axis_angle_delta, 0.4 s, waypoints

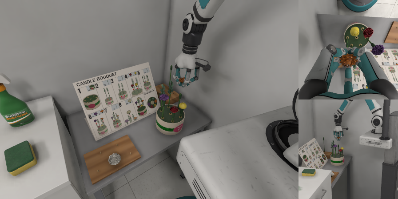R 520 -22 262, -1 1 -100, 62 79 0, 10, tips 0 -15 144, 12 -3 145, 7 10 145, -7 10 146, -12 -3 146. Camera 20 334 628, 73 -27 -62, -33 -94 2

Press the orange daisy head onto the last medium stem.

position: 0.3 -0.3 -1.0; rotation: -0.80 -0.60 0.01 0.4; gripper: 0.0; thumb: 0.0 0.6 -0.2; index: -1.6 0.8 -1.1; middle: -1.1 -1.2 -1.0; ring: 1.0 -1.2 -0.9; little: 1.8 0.9 -1.2
